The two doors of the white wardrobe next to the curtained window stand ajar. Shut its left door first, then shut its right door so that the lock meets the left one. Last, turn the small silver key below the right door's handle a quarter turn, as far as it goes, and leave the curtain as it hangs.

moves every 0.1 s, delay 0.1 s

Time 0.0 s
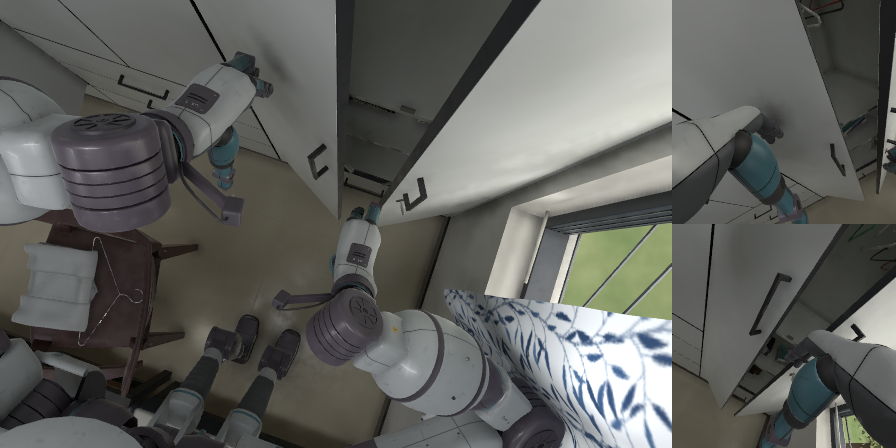C585 R508706256500600499534501594119t521486652i530630654m506630655e584706175 L469644294501600500465501406119t521514652i530370654m506370654e349621285

hold
R500505502e501497497 L502501502499500497500
R499513505e503494492 L505503504499499491500
R498522508e504490488 L508506508498498486500
R498528511500500499500e504492488 L510507511497497482500
R498532512501500499500e501502492 L513508514497497480500
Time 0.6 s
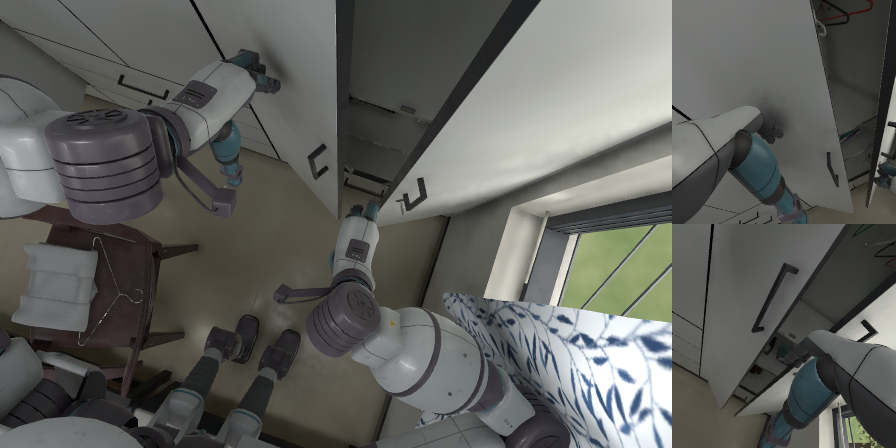C585 R508712258500600499535501594119t521486652i530630654m506630655e585704173 L473646296514599498467503405119t521514652i530370654m506370654e346624286

R498534513501500498500e499512497 L515508515497498479500
R498536512501499498500e497517500 L518510516497498480500i502495499
R499536513501499498500e497517500 L519511518497498480500
R499536512502499497500e496518501 L518512518497498480500i502496499
R498534511502499496500e495517502 L516510518497497479500i501496499
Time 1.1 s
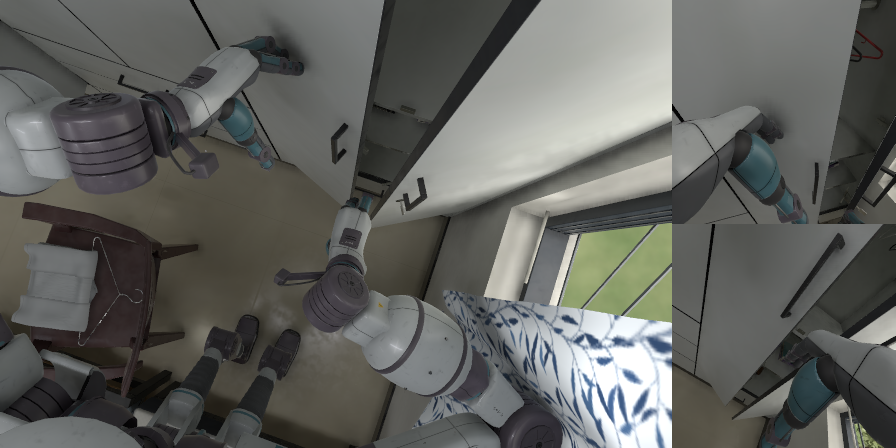C585 R507730264504600500534499594119t521486652i530630654m506630655e584709172 L482650304548588494474508404119t521514652i530372654m506370654e339638291

R496534510502499495500e495517503 L514509517497497479500
R496533510502499495500e495516504 L514509518497498479500
R497534509502499494500 L514511520496498479500i499500500
R498533509503499494500 L514512520496497480500i500499500
R498531509503499494500 L513511520497497480500
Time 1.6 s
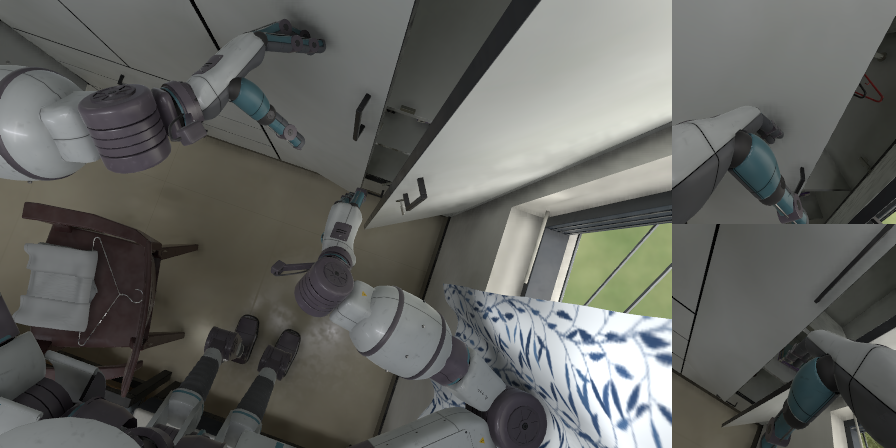C585 R506747269513599503532493595119t521486652i530630654m506630655e581718174 L491653313576565492481510402119t521514652i530371654m506370654e334654296

R498528508502499493500 L513510519497497480500
R498523506502499494500 L510509517497498481500i500499500
R497519505502499495500 L507507513498498483500
R498512503 L504505508499498488500
R499505501501500498500 L503502503499499494500
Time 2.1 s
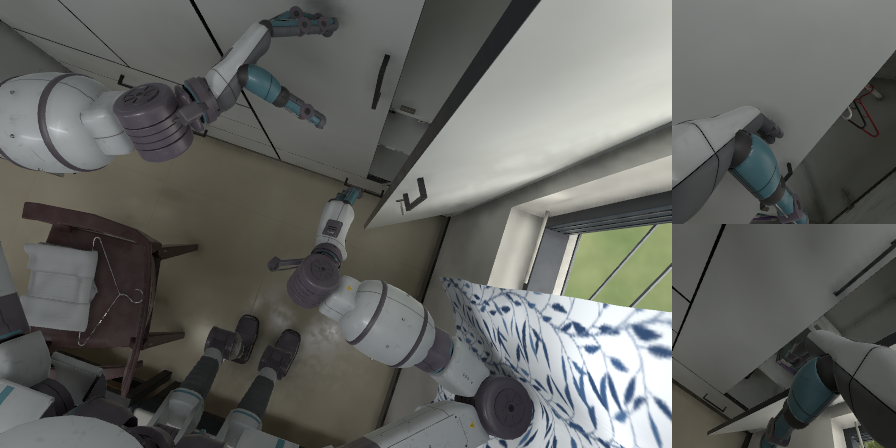C585 R505760273523597507529487595119t521486652i530630654m506630655e578726176 L496656321592538493488510401119t521514652i530371654m506370654e334673299

R501501500 Li500499500
hold
hold
hold
hold
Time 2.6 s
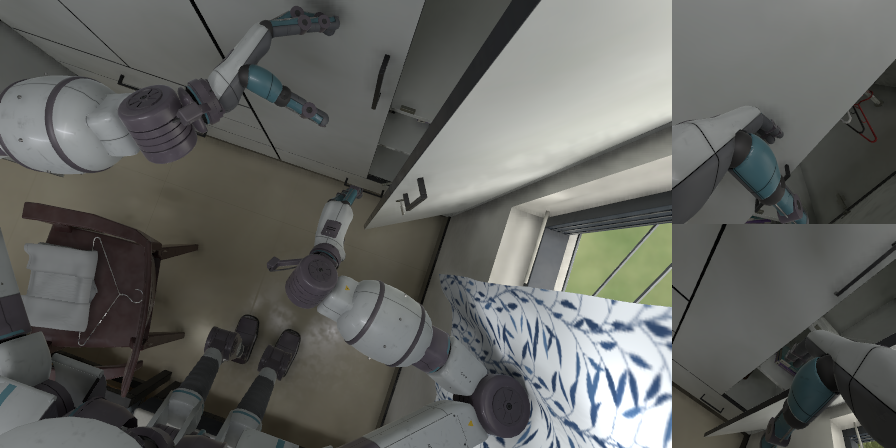C585 R505761273524597507529486595119t521486652i530630654m506630655e578727177 L497656322593535493489509401119t521514652i530370654m506370654e334676299

L501501501
hold
hold
L501500500
hold
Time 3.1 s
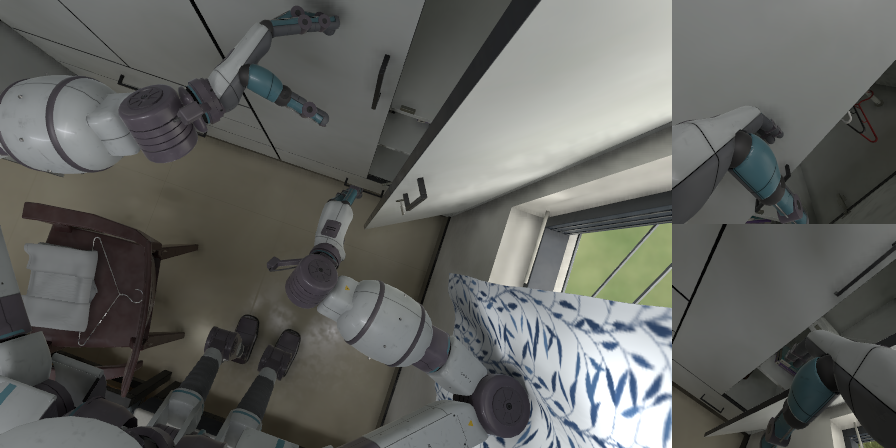C585 R505761273524597507529486595119t521486652i530630654m506630655e578727177 L497656322593535493489509401119t521514652i530370654m506370654e334676299

hold
hold
hold
hold
hold
hold
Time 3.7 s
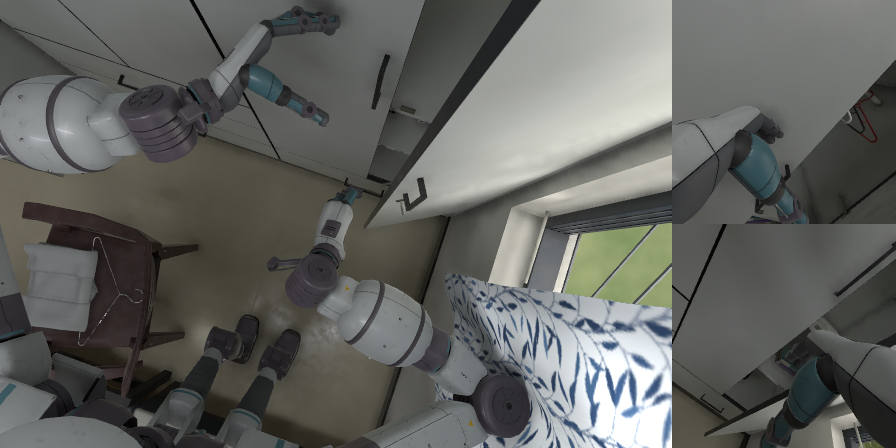C585 R505761273524597507529486595119t521486652i530630654m506630655e578727177 L497656322593535493489509401119t521514652i530370654m506370654e334676299

hold
hold
hold
hold
hold
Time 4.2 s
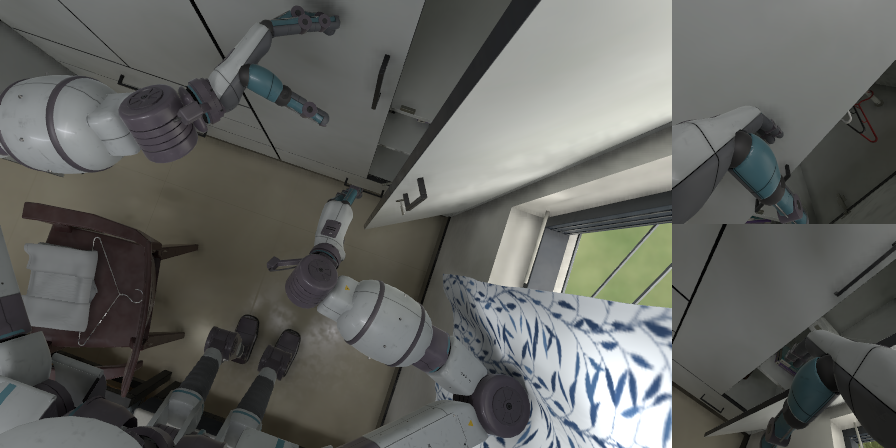C585 R505761273524597507529486595119t521486652i530630654m506630655e578727177 L497656322593535493489509401119t521514652i530370654m506370654e334676299

hold
hold
Re497508498
Re493520495
Re489529494
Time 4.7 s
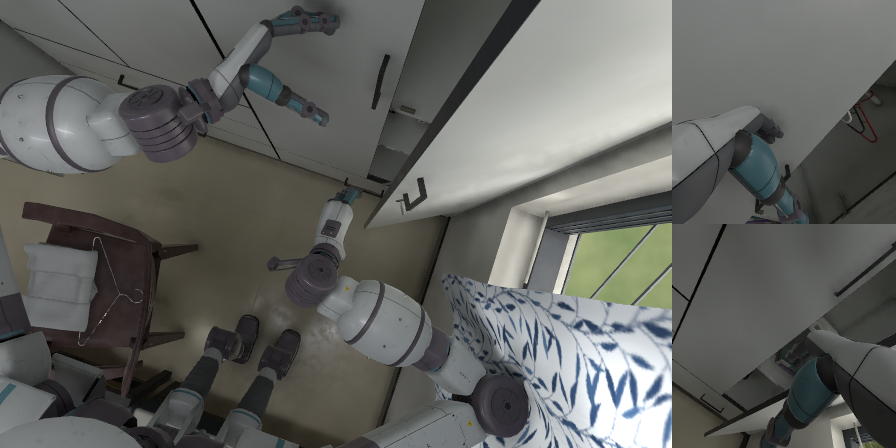C585 R505760273524597507529486595119t521486652i530630654m506630655e577728176 L497656322593535493489509401119t521514652i530370654m506370654e334676299

Re487532494
Re485533494
R502502500e483534495
Re481535496
Re479536497
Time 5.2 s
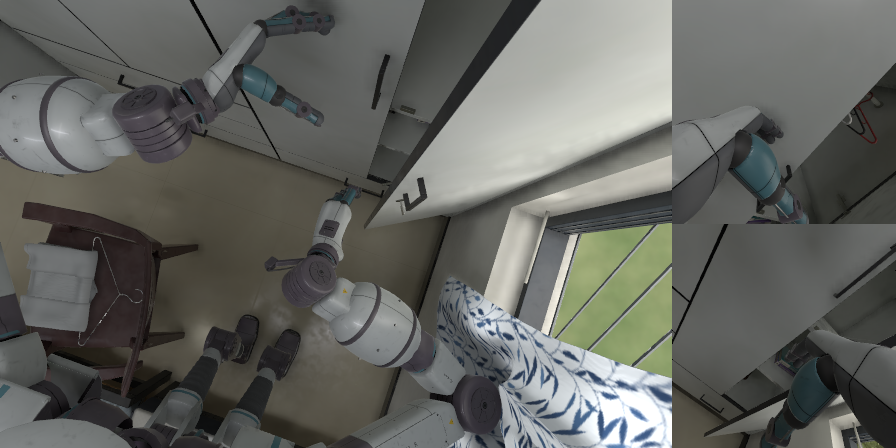C585 R503761273524597507528487595119t521486652i530630654m506630654e568747173 L495657322594535493489509401119t521514652i530370654m506370654e334677299

Re479531496
R501498500e477531495
R497499499500500499500e475533496
Re472533497
Re470532498 L502501501
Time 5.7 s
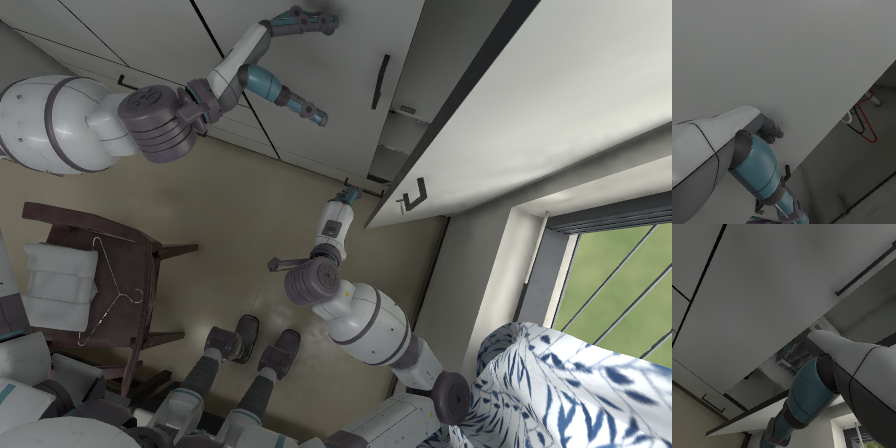C585 R504760273523597507528486595119t521486652i530630654m506630654e559761171 L496656322594535493489509401119t521514652i530370654m506370654e334676299

R503502500e468531498 L504502501500500500500
Re466531498
Re464530499
Re463528501
Re461527501 L500500500
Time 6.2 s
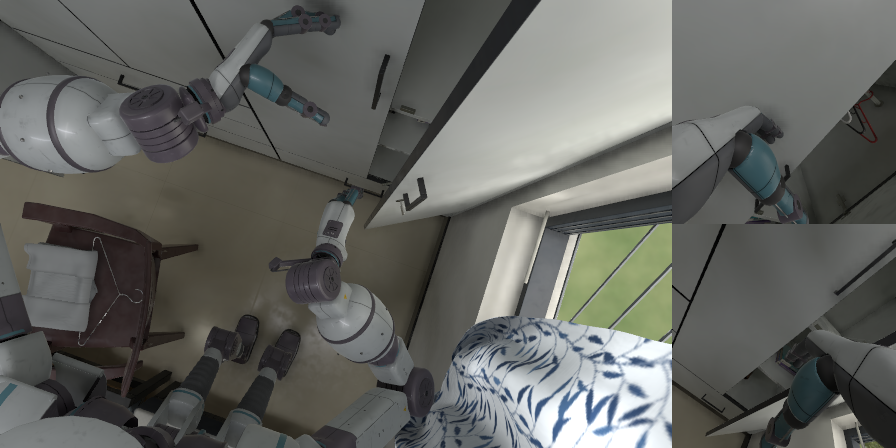C585 R505760273523597508528486595119t521486652i530630654m506630654e542777170 L497656322594535493489509401119t521514652i530370654m506370654e334676299

Re460525501
R501501500e458523502
Re457522503
Re455520504
Re455518505
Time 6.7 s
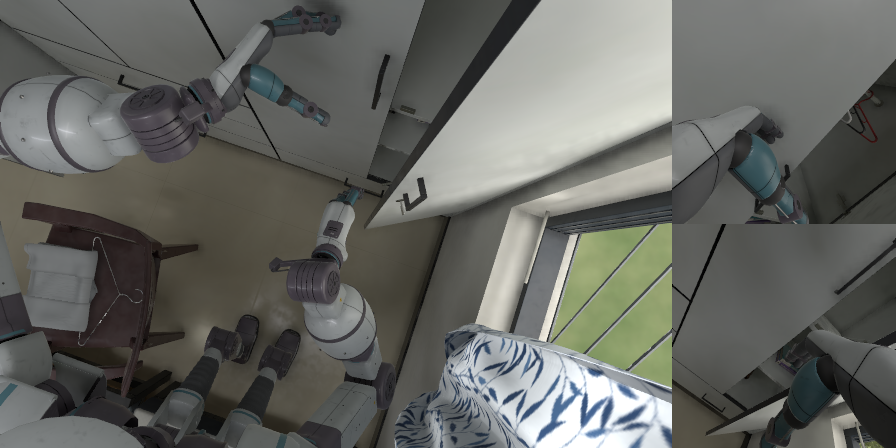C585 R505760273523597508528486595119t521486652i530630654m506630654e521790171 L497656322594535493489509401119t521514652i530370654m506370654e334676299

R500501500e463513504
Re481506502
hold
hold
R500501500499500500500 L500501500
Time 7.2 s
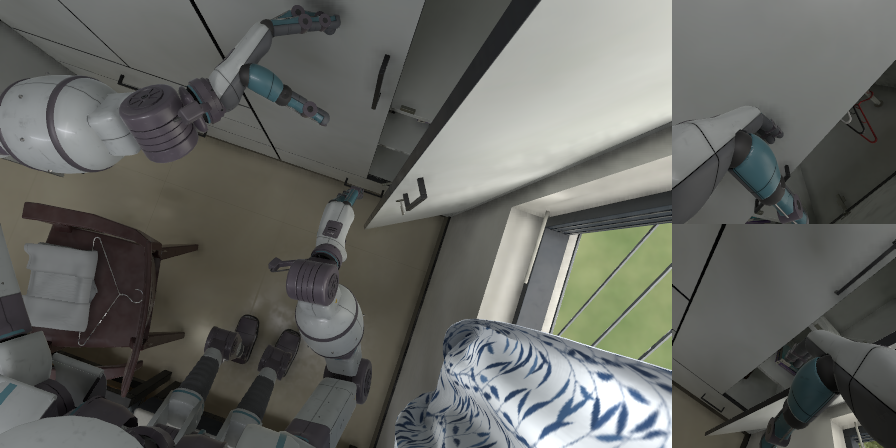C585 R505760273524597508528486595119t521486652i530630654m506630654e507796172 L497656322594535493489509401119t521514652i530370654m506370654e334676299

hold
R500500500
hold
hold
hold
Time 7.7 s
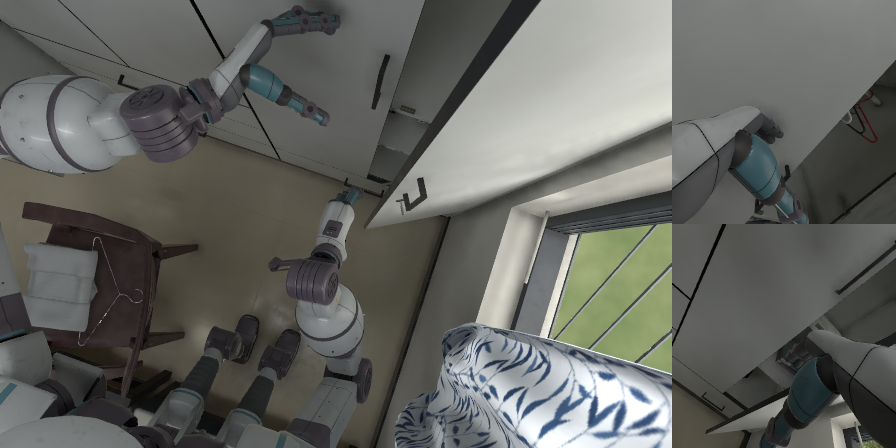C585 R505761273524597507528486595119t521486652i530630654m506630654e507795173 L497656322594535493489509401119t521514652i530370654m506370654e334676299

hold
hold
hold
hold
hold
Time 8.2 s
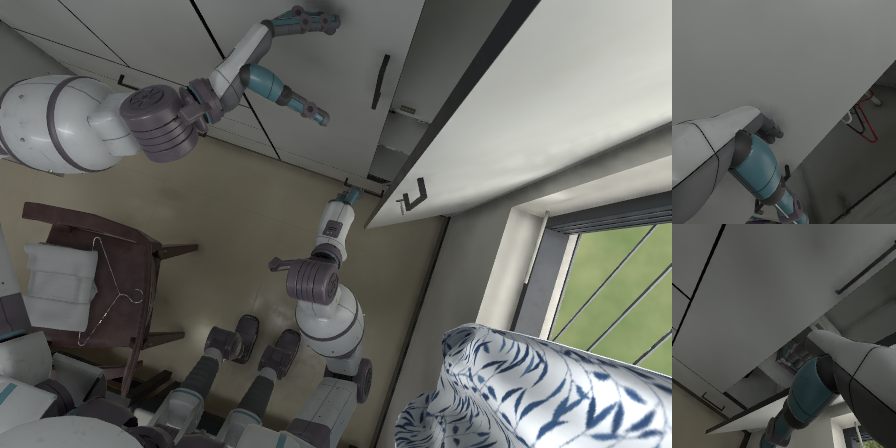C585 R505761273524597507528486595119t521486652i530630654m506630654e507795173 L497656322594535493489509401119t521514652i530370654m506370654e334676299

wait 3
Le499494499
Le495485497
Le494480496
Le495480496
R500504497 L499504497498501500500t500498501i500506501m500503500
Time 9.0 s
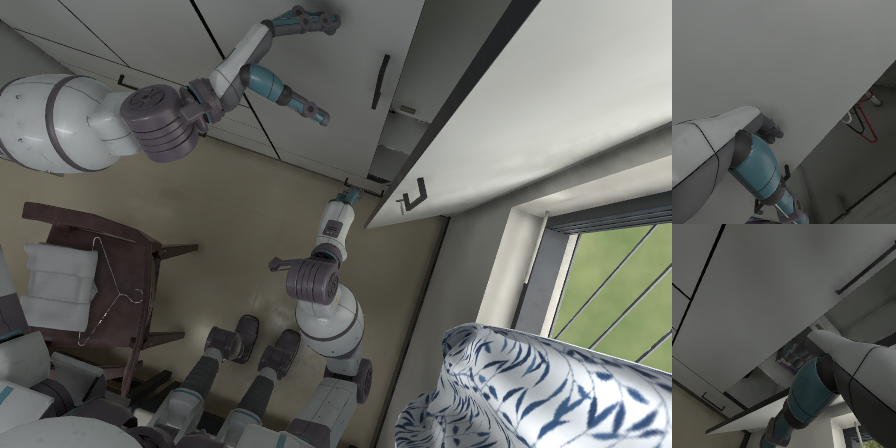C585 R505760273524597507528486595119t521486652i530630654m506630654e507795173 L497656322594534493489509401119t521514652i530370654m506370654e333672298

R499511491501501500500 L499512489495506498500t500494501i500509501m500506500
R500521484501502500500 L498522482490510495500t500491501i500511500m500509500
R503531477502503501500 L497528478484513493500t500489501i500510500m500510500
R508537473502503502500 L496529480480513492500t500489501i500510500m500511500
R514542472503505502500 L495527486477511491500i500510500m500511500
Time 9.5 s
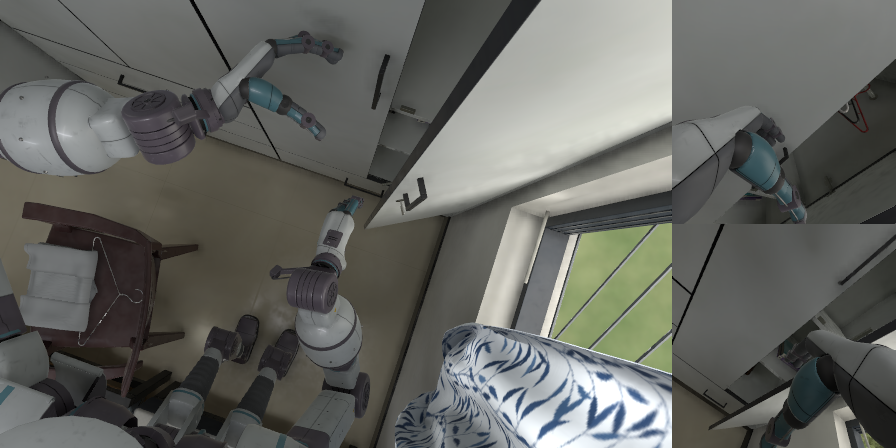C585 R506770266523597508531485594119t521486652i530630654m506630654e504799152 L496665314593525474475494403100t522504653i530385654m506381654e327678297

R521543475504506502500 L496524492476509490500i500510500m500511500
R526544480505507503500 L496521497476507489500t500499498i500511500m500511500
R530542485505508503500 L497520499476505489500t500495499i500511500m500511500
R532540490506509504500 L498519500475504489500t500492499i500511500m500511500
R534538496507511505500 L499517500475503489500t500490500i500511500m500511500e496521497
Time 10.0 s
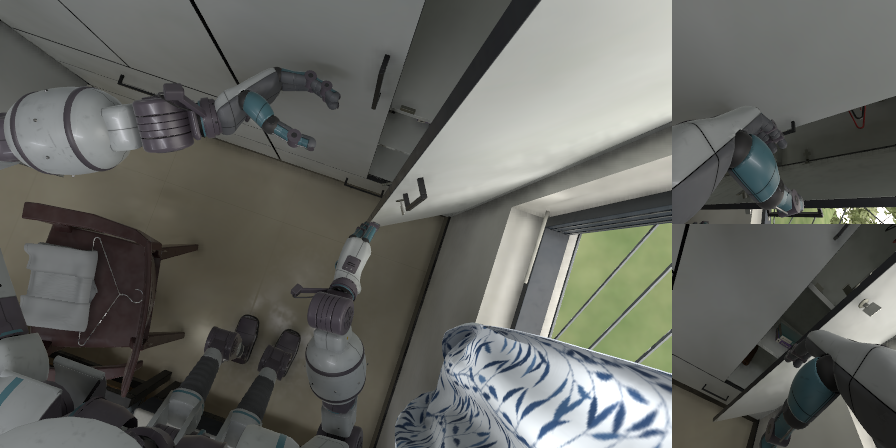C585 R517792255519597513543480588119t521486652i530630654m506630654e498798122 L494675310590493458459461418073t522494653i530402655m506399654e323691295

R535536504509513505500 L499516500476503489500t500490500i500511500m500511500
R533531514510514506500 L499516500476502489500t500489500i500505500m500511500
R524524524510515506500e476509516 L500517502476502489500t500489500i500504500m500505500
R515515532509513505500e492508524 L501515502476502488500t500489500i500502500m500504500e504536496
R507507534507508502500e503505525 L502514502476501488500t500489500e507549494
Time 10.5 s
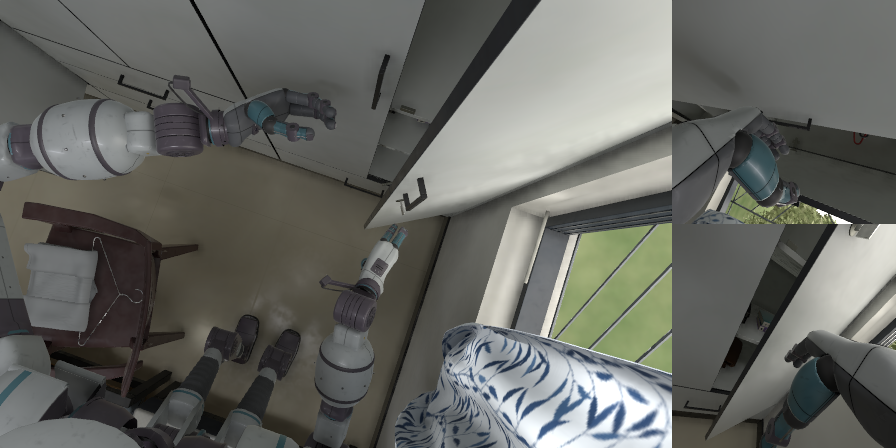C585 R532807259513596523562474574119t521486652i530630654m506630654e489799121 L494681310585462463447440440046t522480653i530413655m506413655e322700294

R504503533505504500500e504505526 L503516500475501489500t500496499i500505499m500504499e509554491
R501501535505501499500e500505529 L503513499476502489500t499500500i500501500m500501500e508542492
R501501537504500499500e505503529 L502513500476501489500t499499500e507526495
R502502539504500499500i502505498e513500528 L503514502475501489500t500496500i500501500m500501500e507521496
R503502538504500498500i502505498e519498526 L505514501475501489500t501485497i500509498m500504499e509523495
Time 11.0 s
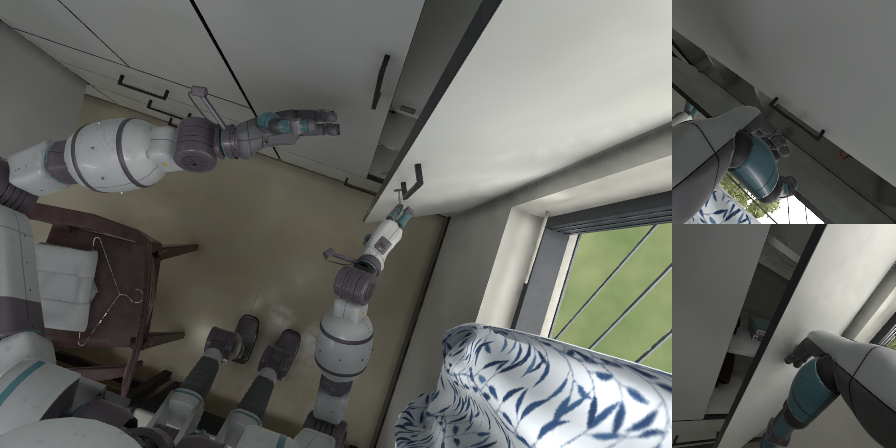C585 R534809277513594531569469566119t521486652i529626655m506630654e490802134 L494687312574435484433432470036t521472653i530416654m506416654e326720291

R503503536504499499500i502505498e512499526 L507516500475501490500t500499500i500499500m500499500
R503501535504499499500e504500528 L507514499474500489500t500502501
R502501534504500499500i501503499e499501528 L507514500474500489500
R501502532504500499500e502499525 L507514500475500490500
R502502529503500499500e512497520 L508515500475500491500
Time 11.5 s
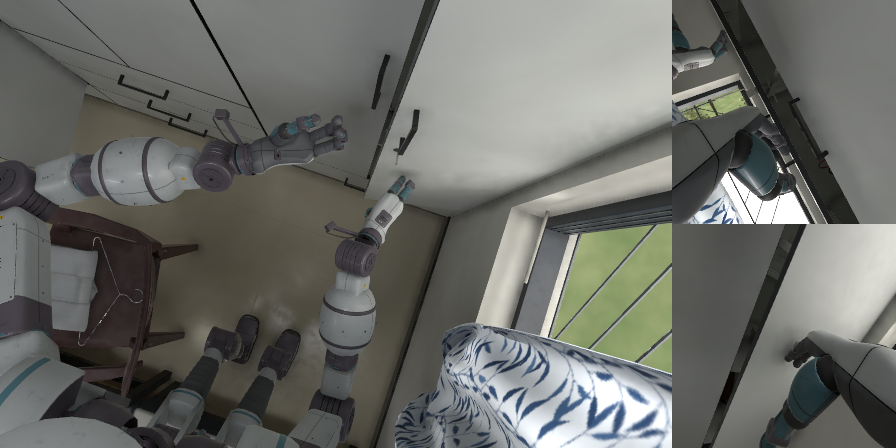C585 R536810296516592537568463564119t521486652i530630653m506630654e495801149 L497694313560422516421439501032t522468653i530416654m506415654e331731289

R502501525503500499500i500499501e518495516 L510514499475500491500
R502501521503500499500i499498501 L512515499474499492500
R500502513 L513516498474498492500
R498501497 L513515498475498492500
R496506480501500499500 L516518498475497493500
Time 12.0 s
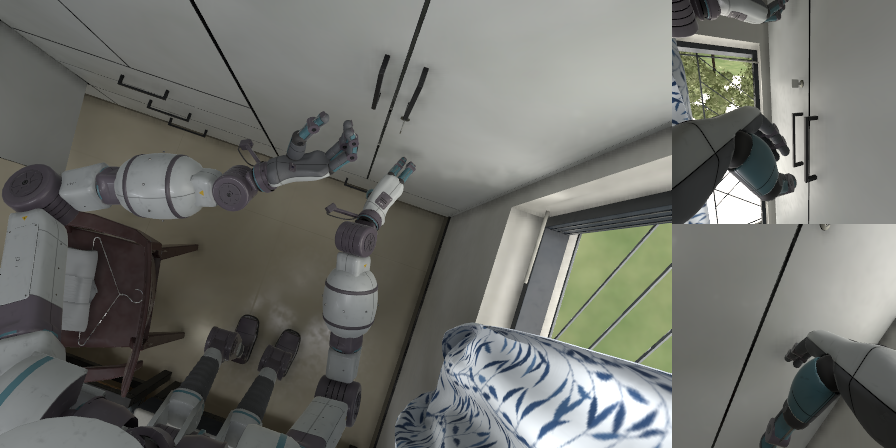C585 R537811308517590541567459562119t521486652i530630653m506630654e499800157 L501702315548430552413458524033t522469653i530416654m506415654e339738288

R497510467e489504465 L518518497474496494500e528509502
R501516461e488503459 L522519496474495495500e532509502
R505523459e492500456 L524521496474494495500e538513500
R508528460e496498456 L528524496474492495500e544516497
R511531461e498496458 L532526494475491496500
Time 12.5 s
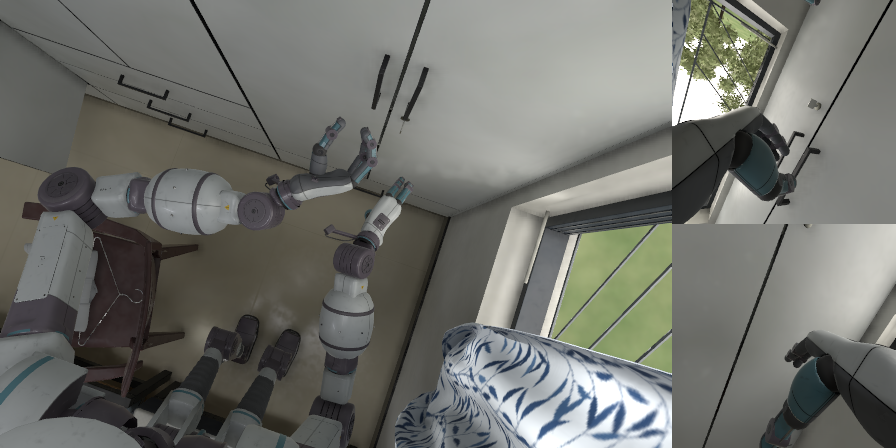C585 R537817292518589542567458561119t521486652i530630653m506630654e495801141 L511713315537456582407481532033t522469653i530416654m506415654e355745287

R513531464e498495463 L534526493476490497500
R513529469e499495469 L534527492478489498500
R511524475e499495476 L532524492482490498500
R509519482e499496483 L527520493486491498500e544510488
R505513488e499498489 L519514495490494498500e531504492
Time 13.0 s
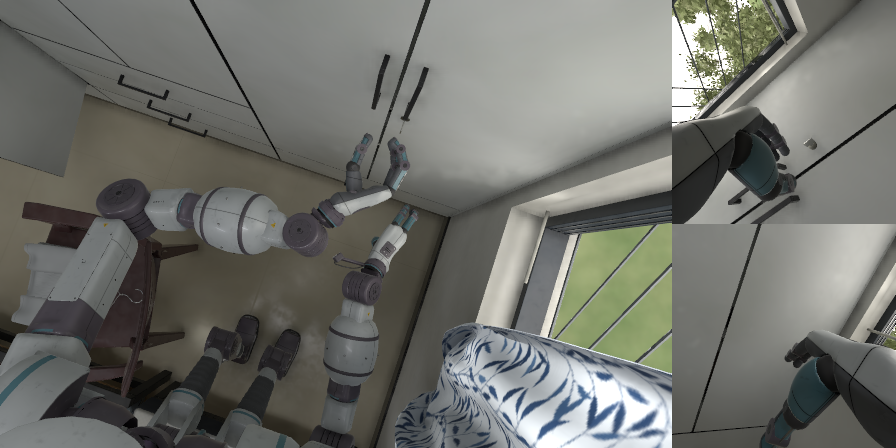C585 R542832275518589542567458561119t521486652i530630653m506630654e494799123 L526728312520491598402497519033t522469653i530416654m506415654e381754281

R502506495e500499495 L510507497495497499500e516502496
Re500500499 Le505501498
R500499501
hold
hold
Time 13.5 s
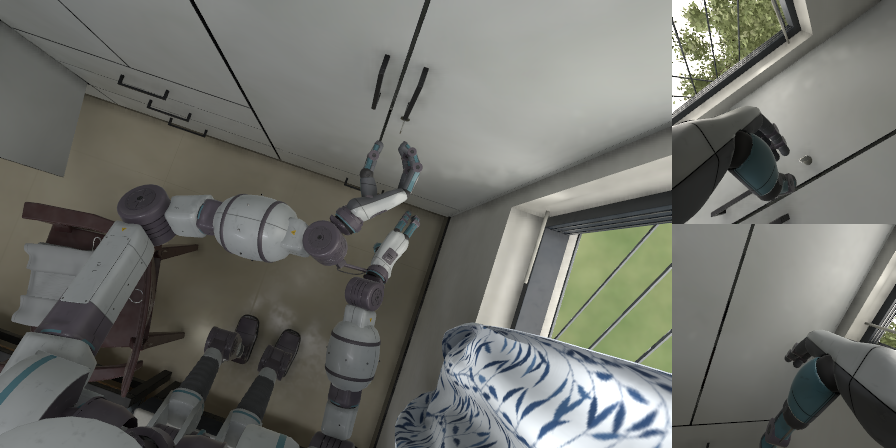C585 R544835272518589542567458561119t521486652i530630653m506630654e494798120 L531732311514500599401500514033t522469653i530416654m506415654e390756279

R500500500 L500500500
hold
L499500500
hold
hold
hold
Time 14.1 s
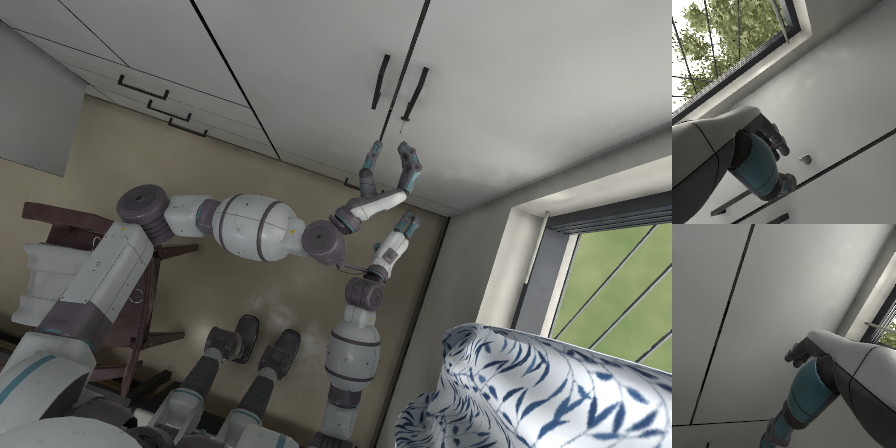C585 R544835272518589542567458561119t521486652i530630653m506630654e494798120 L531732311514500599401500514033t522469653i530416654m506415654e389756279

L505509506t500496500i500502500m500502500
L510518513t500494500i500504500m500505500
L513522520t500494500i500504500
L514518523500500499500t500495500i500504500m500505500e507499499
L512512525t500495500i500504500m500505500
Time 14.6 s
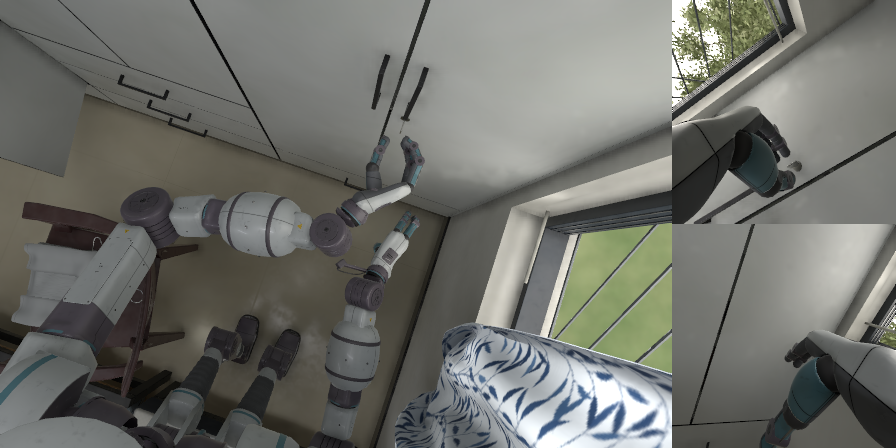C585 R544835272518589542567458561119t521486652i530630653m506630654e494798120 L536740318514500599401500514022t522463653i530420654m506420654e392757278

L510507522t500495500i500504500m500505500
L506503514t499495500i500504500m500505500
Lt499495500i500504500m500505500
Lt500495500i500504500m500505500
Lt500495500i500505500m500505500
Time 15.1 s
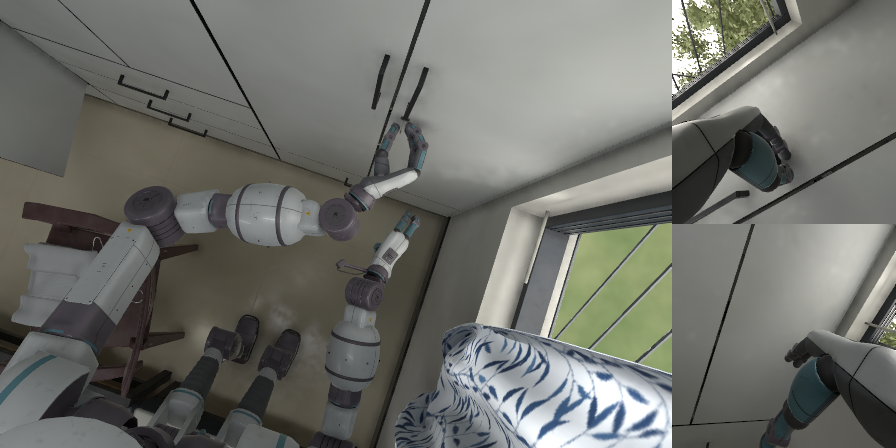C585 R544835272518589542567458561119t521486652i530630653m506630654e494798120 L539742324514500599401501514009t521456654i530425654m506427654e394756278

Lt500495500i500505500m500505500
Lt500495500i500505500m500505500
Lt500500499i500505500m499500500
Lt500500499i500505500m500499499
Lt501485495i500506497m500505497
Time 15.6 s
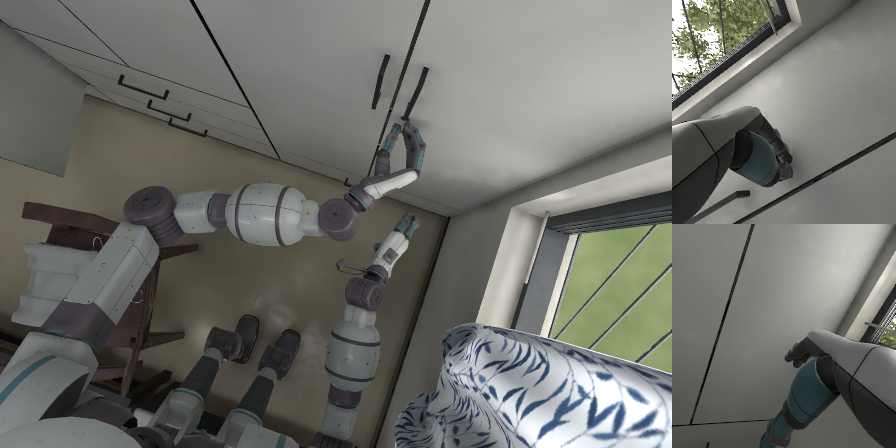C585 R544835272518589542567458561119t521486652i530630653m506630654e494798120 L539742324514500599401500514001t521453654i530433655m506431655e393756278

Lt503472490i499513494m501510496
Lt503471489i499513493m501511496
Lt504472489i499510495m501511495
L502499499498500495500t505469486i500506497m501515493
L503498499495500487500t505467485
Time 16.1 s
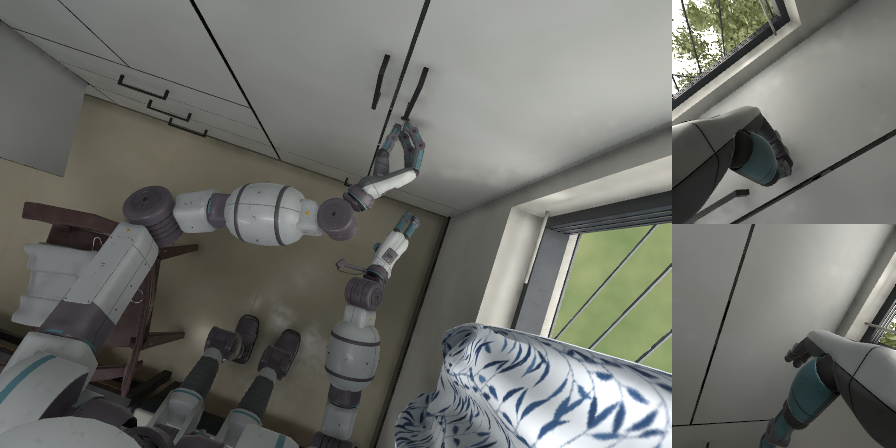C585 R544835272518589542567458561119t521486652i530630653m506630654e494798120 L538742324514500599401501514000t521448653i529443650m506430655e393756278

L504497499492500477500m501516493e504528476
L505496498489500468500m501516492e508538464
L505495498487500461500e514544452
L505494498486499458500e520543446
L504493499486499458500e524535447
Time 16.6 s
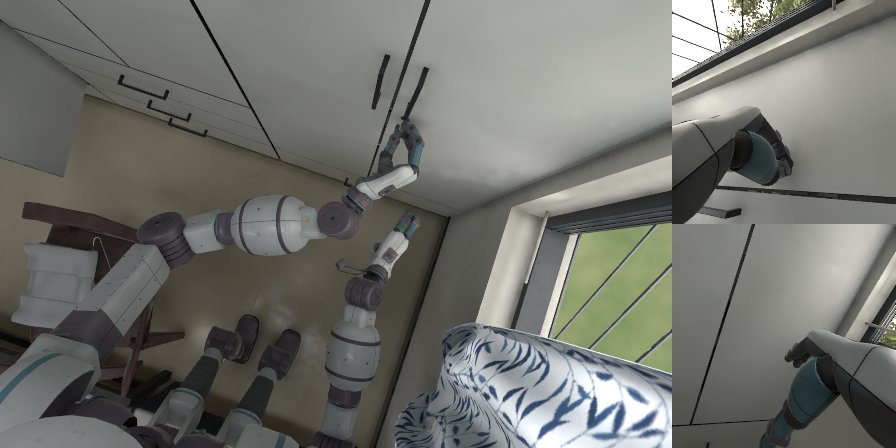C585 R544835272518589542567458561119t521486652i530630653m506630654e494798120 L539742324517511598413549509000t521448653i530443650m507430655e395770264

L503493499487500458500e524525456
L502493499487500459500i499503499m500517492e518508479
L501493500487499459500e513492505
L500493501486499458500e512482519
L498493501486499457500e513478523
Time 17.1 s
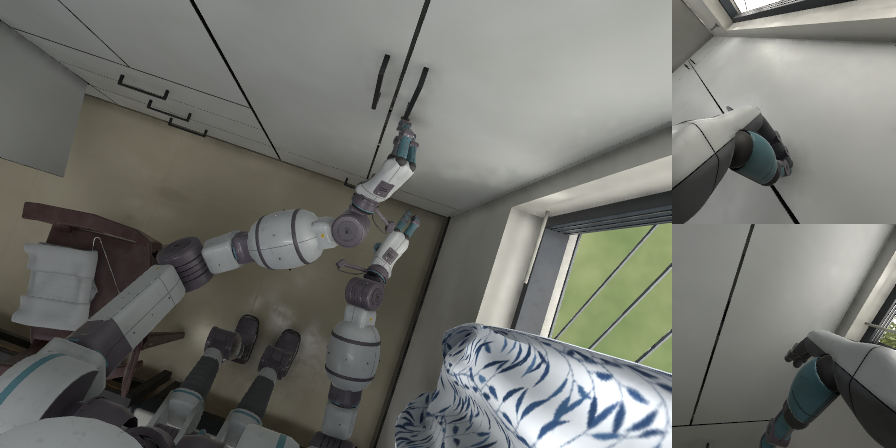C585 R544835272518589542567458561119t521486652i530630653m506630654e494798120 L541740323528521594466594489000t520448653i529443650m505431655e404779250

L497493501486499458500e515476524
L497494502488499464500e516477520
L496495502490499471500e514481515
L496496502493499481500t507465483i500500499m502519490e510487509
Le506494504
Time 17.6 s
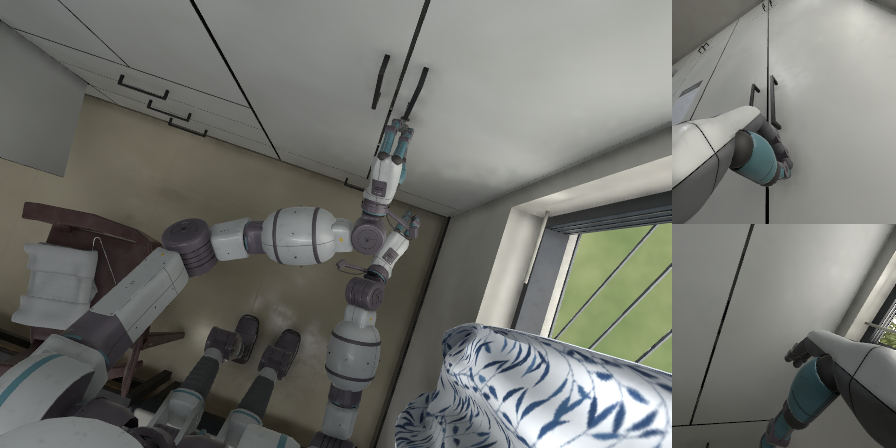C585 R544835272518589542567458561119t521486652i530630653m506630654e494798120 L541739323541519589525592469000t518452654i529445650m505428655e410768260

L497498503498499497500t509463483i500498501
hold
Lt509466486i500507497m503515494
L496499502t504484495i500504498m502507497
Lt499500500i500499500m499500500e499496505
L496498501t499500500m499500500e499493508
